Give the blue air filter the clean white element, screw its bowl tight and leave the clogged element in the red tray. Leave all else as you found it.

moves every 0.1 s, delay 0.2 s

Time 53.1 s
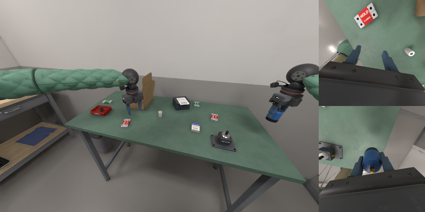C531 R651582362500600500598500519046e693572252 L466591386500600500575500566062e356526325 E491531

L545500521501504499500
L540502528501504499504e547505527
L532505535500504500500
L525507540501504500500
L518517538501503499500
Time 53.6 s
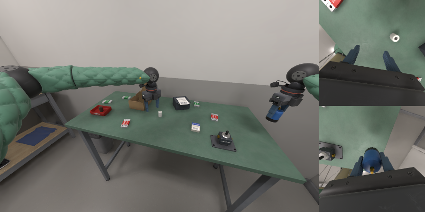C531 R650581361500600500598500519046e693572252 L492592397500600500580500560069e379527340 E491531

L513527532501502499500
L506530518
L501526506501501500500
L498514501
L499503499
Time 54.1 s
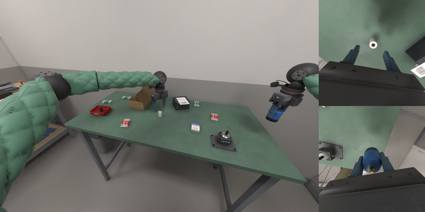C531 R650581361500600500598500519046e692572251 L502605415500600499583500556069e394536348 E491531

hold
hold
hold
hold
L498498499
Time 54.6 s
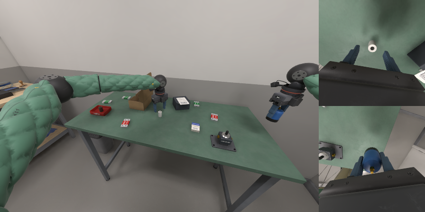C531 R650581361500600500598500519046e693572251 L502607415500600500583500556069e395537348 E491531

L497498498
hold
hold
hold
L501511500500500500489
L502522500500500500479
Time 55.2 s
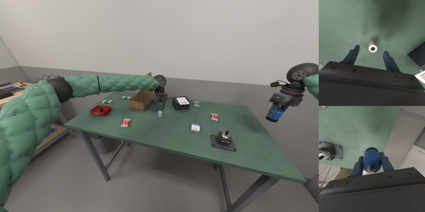C531 R650581361500600500598500519046e693572251 L501607415500600500583500556069e394537348 E491531

L502526499e510516505
L500519500e509511504
L499511499
hold
hold
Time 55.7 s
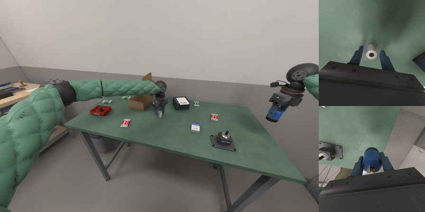C531 R650581361500600500598500519046e693572251 L502618416500600500583500556048e396542349 E491531

L499498498500500500460
L499499499500500500460
L499499499500500500460
L500499499500500500460
L500498499500500499473
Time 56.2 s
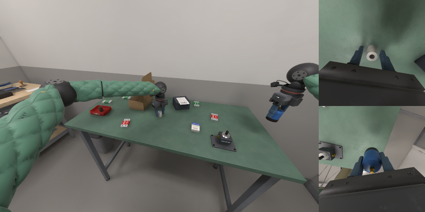C531 R650581361500600500598500519046e693572251 L502619416500600500583500556044e396542349 E491531

hold
hold
hold
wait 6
L499482498
L500466498
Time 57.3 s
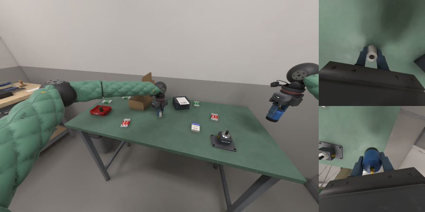C531 R650581361500600500598500519046e693572251 L502619416500600500583500556027e396542349 E491531

L504454495
L510452491
L520458484500502501500
L530467477500505500500
L536480473500506500500e527489506
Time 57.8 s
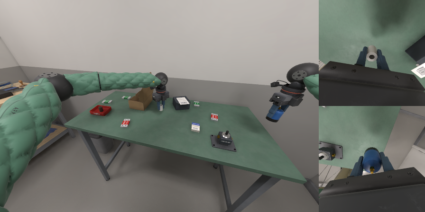C531 R650581361500600500598500519046e693572251 L506599413500600500583500556027e398531348 E491531

L539488470500506500500
L541492468500507500500
L541493468500507500500
L541493468500506500500
L542494468500506499500
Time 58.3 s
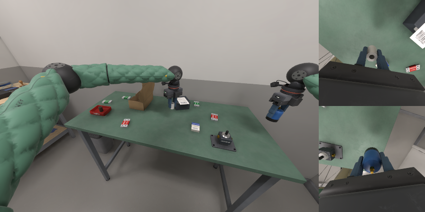C531 R650581361500600500598500519046e692572252 L525591399500600500589500546027e408526350 E491531

L541494469500506499500
L542494468500506500500
L541493468500506500500
L541494468500506499500e542498503
L542494468500506499500
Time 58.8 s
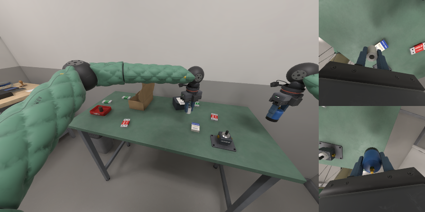C531 R650581361500600500598500519046e692572252 L550588381500600500594500535027e428524353 E491531

L541494468500506500500
L541494468500507500500
L541493468500507499500
L542493468500506499500
L538496471500505500500
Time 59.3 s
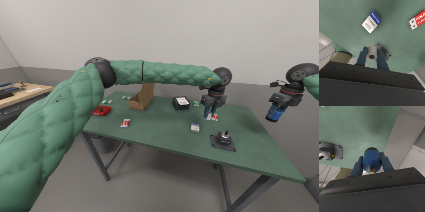C531 R650582361500600500598500519046e692572252 L571586366500600500597500524027e445522353 E491531

L531504476500505500500
L520513483
L508518492500501499500
L502519496
L499512499
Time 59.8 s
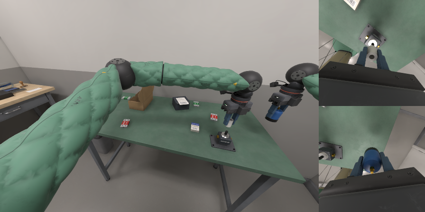C531 R649582361500600500598500519046e691572252 L590589352500600500599500515027e463525352 E491531

hold
hold
hold
hold
L499501499
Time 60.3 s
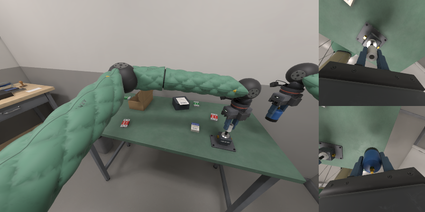C531 R649582361500600500598500519046e692572252 L590594351500600500599500515027e464527352 E491531

L498503499
L498504499
L499504499
L499504499
L499504499
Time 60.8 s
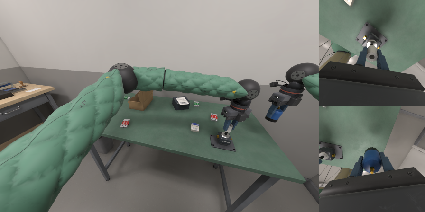C531 R649582361500600500598500519046e692572252 L590596352500600500599500515027e463528352 E491531

L499505498
L499504498
L499504499
L499504499
L499505499
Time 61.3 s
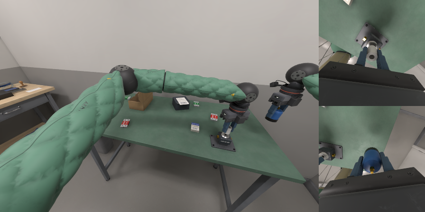C531 R649582361500600500598500519046e692572252 L590598352500600500599500515027e464529352 E491531

L499504499
L499503498
L499501498
hold
hold
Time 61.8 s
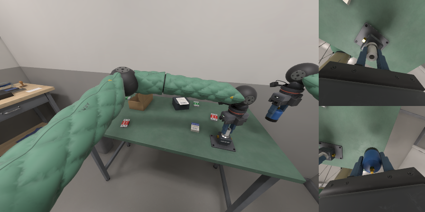C531 R649582361500600500598500519046e692572252 L590602352500600500599500515027e464531352 E491531

L499499499500500500521
hold
hold
hold
L499495498
L499483498
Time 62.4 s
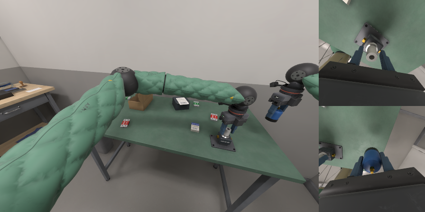C531 R649582361500600500598500519046e692572252 L590602352500600500599500515048e464531352 E491531

L498469499
L495458500
R496497498 L488456502500500500509
R484497496500498500500 L474466506e482484499
R470497494500497500500 L461477510500500500517
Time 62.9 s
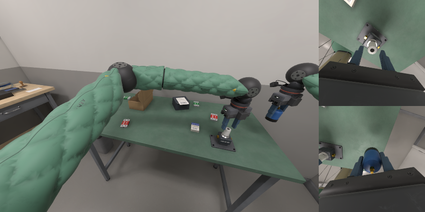C531 R649582361500600500598500519046e692572252 L589590352500600500599500515048e462525352 E491531

R459497493500496500500 L453486513
R453497492500494500500 L451491513500500500508
R452497491500494500500 L452494512
R452497490500494501500 L453494512500500501507
R453497490500494501500 L454494512
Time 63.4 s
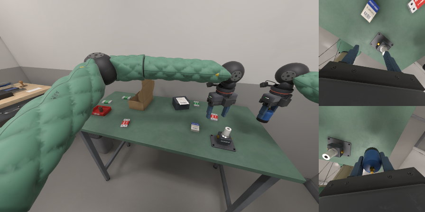C531 R633581359501600500597499525046e692567256 L569579358501600500599499515073e442518352 E491531

R453497490500495501500 L454493512500500500508
R452498491500495500500 L452493513
R451498491500494500500 L451493513500500500508e461502494
R454500491500494501500 L453494512e465501493
R462504492500495501500 L456494511500500501504e468503493
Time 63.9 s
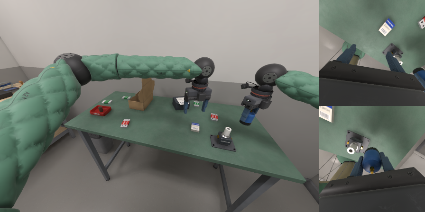C531 R604581354501600500593499536046e691550269 L541576366501600501599499515096e412518350 E491531

R476510495 L465495509e474503494
R489514497 L475496506
R497509498e500504504 L488497502
Re499502504
hold
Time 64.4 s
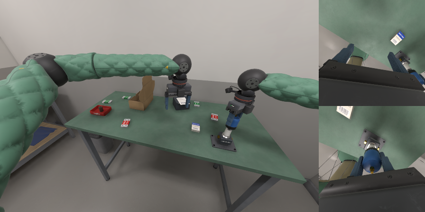C531 R591586351500600500591500542046e690544274 L523574372500600501599500515100e399518346 E491531

hold
hold
R499500499
R499509499
R499519499
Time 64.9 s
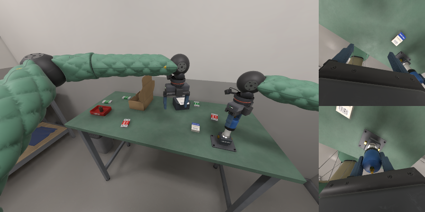C531 R591587351500600500591500542046e690544274 L523574372500600501599500515100e399518346 E491531

R499522499
R499520500
R499514499
R499508499
R499506498
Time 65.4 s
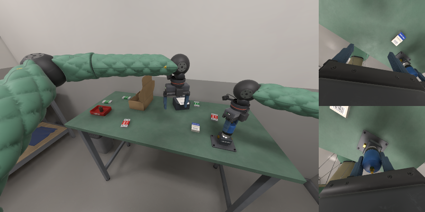C531 R591597352500600500591500542046e690546274 L523574372500600500599500515100e399518346 E491531

R500504498
R499502498
hold
hold
R499499498500513500500
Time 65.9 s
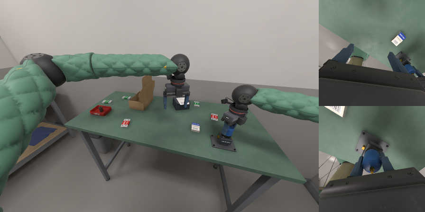C531 R591600352500600500591500542046e690546274 L523574372500600500599500515100e399518346 E491531

R499499498500529500500
R499499498500541500500
R498499498500550500500
R498499498500553500500
R498499498500554500500
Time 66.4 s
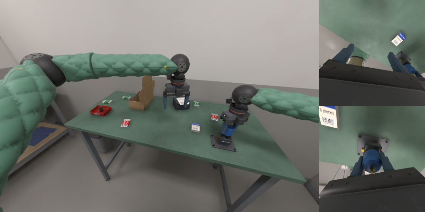C531 R591600352500600500600500496046e690546274 L523574372500600501599500515100e399518346 E491531

R498499498500553500500e499500504
R498499498500553500500
R497499498500554500500
R497499499500554500500
R497499499500553500500
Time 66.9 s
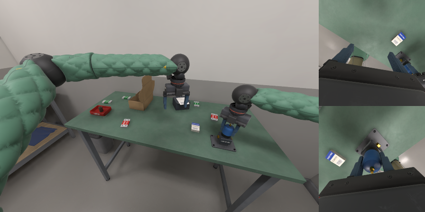C531 R591600352500600500558500419046e690546274 L522574372500600500599500515100e398518346 E491531

R497499499500554500500
R497499499500555500500
R497499500500553500500e500501504
R497499500500554500500
R497499500500555500500
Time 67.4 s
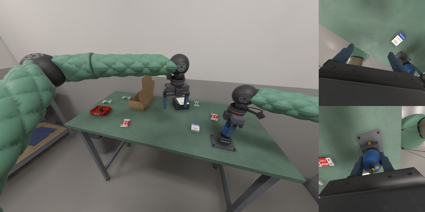C531 R591600352500600500461500408046e690546274 L522574372500600501599500515100e398518346 E491531

R497499500500553500500
R497499500500553500500
R498499501500553500500
R498499501500554500500
R498499501500555500500
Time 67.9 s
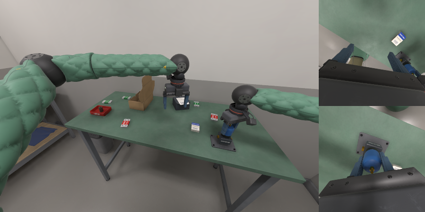C531 R591601352500600500400500493046e690546274 L522574372500600501599500515100e398518346 E491531

R498499501500554500500
R499499501500554500500
R499499501500555500500e499499504
R499499500500554500500
R499499500500554500500
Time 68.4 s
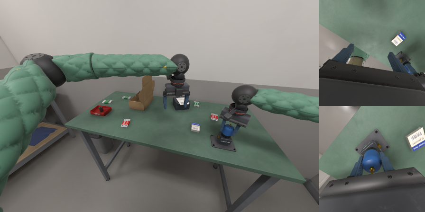C531 R591601352500600500434500575046e690546274 L523574372500600501599500515100e399518346 E491531

R499499500500553500500
R499499500500551500500
R499499499500532500500
R499499499500511500500
hold
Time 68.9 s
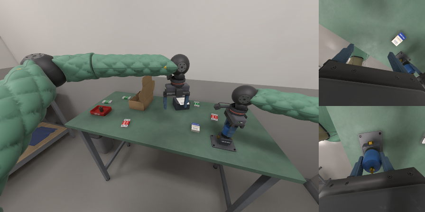C531 R591601352500600500532500595046e690546274 L523574372500600500599500515100e399518346 E491531

hold
R499498499
hold
hold
hold
R499498498500500500511
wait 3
R500498499500492500500
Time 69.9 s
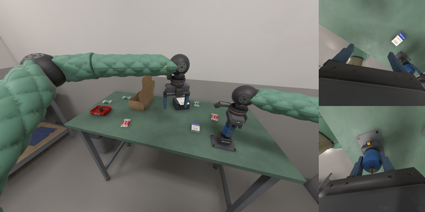C531 R591601351500600500536500593057e690546274 L523574372500600500599500515100e399518346 E491531

R500499499500472500500
R499499498500456500500
R499499498500450500500
R499499499500449499500
R500498499500449499500
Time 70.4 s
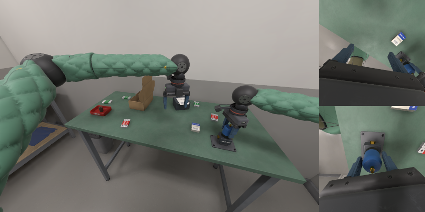C531 R591601351500600500479500598057e690546273 L523574372500600500599500515100e399518346 E491531

R499498499500449500500
R499498499500448500500e499500504
R499498498500448500500
R499499498500449500500
R499498499500450500500
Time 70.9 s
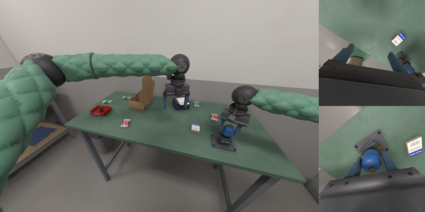C531 R591601351500600500411500545057e690546274 L523574372500600501599500515100e399518346 E491531

R499498499500448500500
R499498499500448500500
R500499498500448500500
R500499499500449500500
R499498499500448500500e499500505
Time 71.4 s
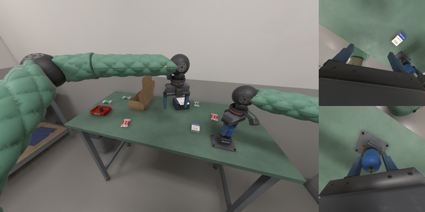C531 R591601351500600500412500452057e690546274 L523574372500600501599500515100e399518346 E491531

R499498499500449499500
R499499498500449500500
R499498499500449500500
R499498499501448500500
R499498499501448500500
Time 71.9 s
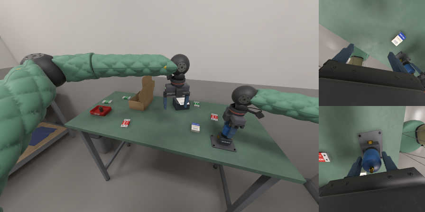C531 R591601351500600499502499400057e690546274 L523574372500600500599500515100e399518346 E491531

R500499498500448500500
R500498498500449500500
R499498499500448500500
R499498499500457500500
R499498499500476500500
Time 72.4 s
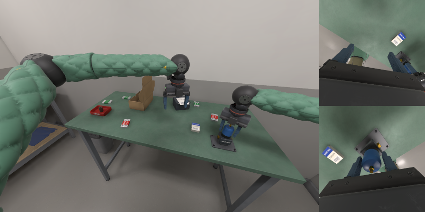C531 R591601351500600500578500438057e690546273 L523574372500600501599500515100e399518346 E491531

hold
hold
R499498499501500500460
R499499499500500500460
R499499498500500500460
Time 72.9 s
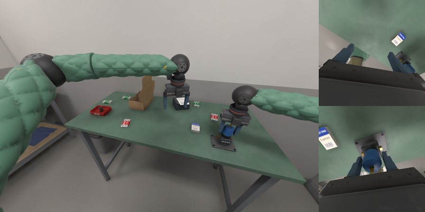C531 R591601351500600500594500465057e690546274 L523574372500600500599500515100e399518346 E491531

R499499498500500500490
R499499498500509500490
R499499498500530500490e499501504
R499499499500548500500
R499499498500553500500
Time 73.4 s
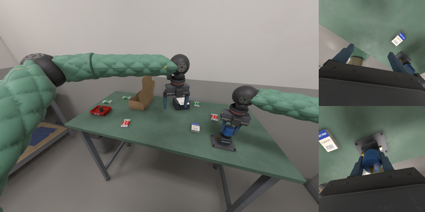C531 R591601351500600500584500446046e690547273 L523574372500600500599500515100e399518346 E491531

R499499498500555500500
R499499498500555500500
R499499498500555500500
R499499498500554500500
R499499498500554500500
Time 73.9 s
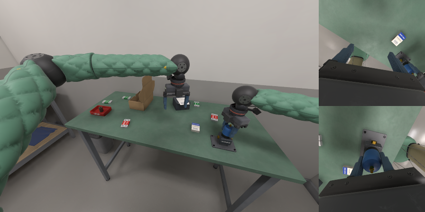C531 R591601351500600500508500400046e690546273 L523574372500600500599500515100e399518346 E491531

R499499498500555500500e499499504
R499499498500555500500
R499499498500554500500
R499499498500553500500
R499499498500554500500
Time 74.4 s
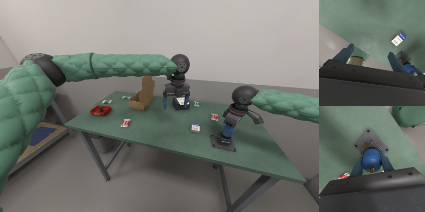C531 R591601352500600500413500451046e690546273 L523574372500600500599500515100e399518346 E491531

R499499498500554500500
R499499498500555500500
R499499498500554500500e500500503
R498499498500555500500
R498499498500553500500
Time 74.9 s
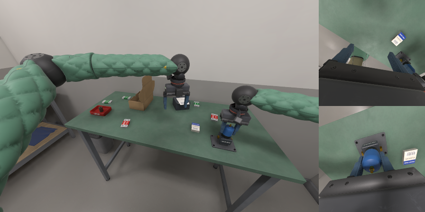C531 R591601352500600500409500542046e690545274 L523574372500600501599500515100e399518346 E491531

R498499498500554500500
R498499498500554500500
R498499498500555500500
R498499498500546500500
R498499498500525500500
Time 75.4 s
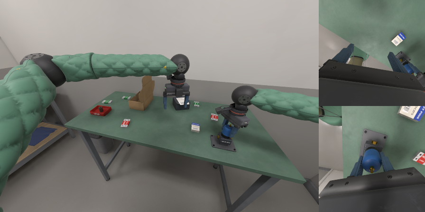C531 R591601352500600500489500599046e690545274 L522574372500600501599500515100e398518346 E491531

hold
hold
R499498499500500500500
hold
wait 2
R499498499500500500500
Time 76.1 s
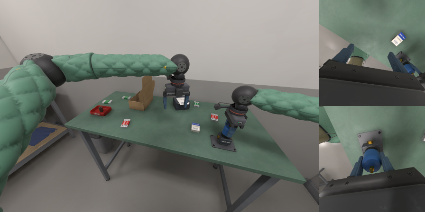C531 R591601352500600500522500598046e690545274 L523574372500600501599500515100e399518346 E491531

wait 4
R499498499500500500511
hold
hold
hold
R499499498500490500500
R499499498500471500500
R499498498501457500500
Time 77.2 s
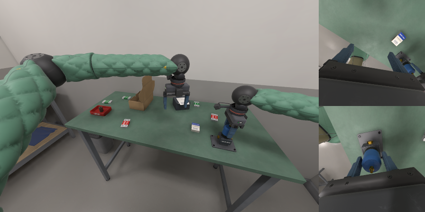C531 R591601351500600500516500599057e690545274 L523574372500600500599500515100e399518346 E491531

R499498499501450500500
R499498499500447500500
R499499498499445500500
R499499498500445500500
R499498499500446500500e499498504
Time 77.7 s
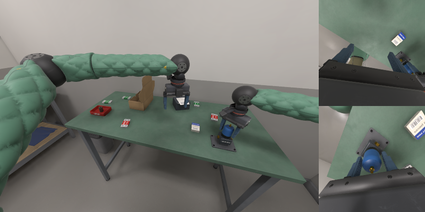C531 R591601351500600500430500571057e690545273 L523574372500600501599500515100e399518346 E491531

R499498499500445499500
R499498499500446500500
R499498499500446500500
R500499498500445500500
R499498499500446500500
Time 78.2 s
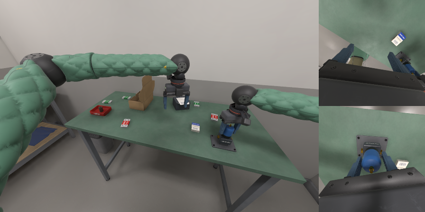C531 R591601351500600500403500476057e690545274 L523574372500600500599500515100e399518346 E491531

R499498499500447500500e499500505
R499498499500447500500
R500499498500444500500
R499498499501445500500
R499498499501445500500
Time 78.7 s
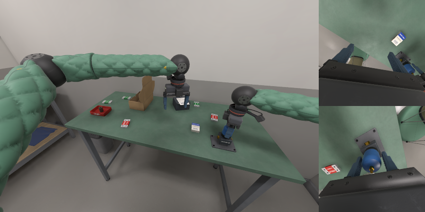C531 R591602351500600499461499408057e690546274 L523574372500600500599500515100e399518346 E491531

R499498498500446500500
R499498498500446500500
R499499499500447500500
R499499499500447500500
R500498499500452500500
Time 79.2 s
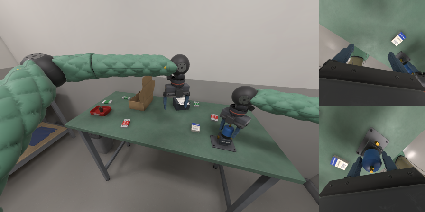C531 R591602351500600500568500427057e690545274 L523574372500600501599500515100e399518346 E491531

R500498499501471500500
hold
R499498498
R499498498500500500460
R499499499500500500460
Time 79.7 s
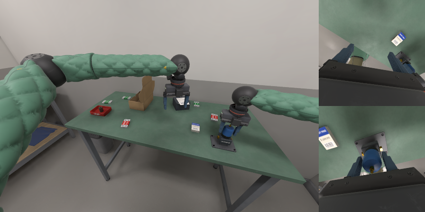C531 R591602351500600500594500465057e690545273 L523574372500600501599500515100e399518346 E491531

R499499499500500499460
R499498499500500500460e498500505
R499498499500506500490
R499498499500526500490
R499498499500545500490
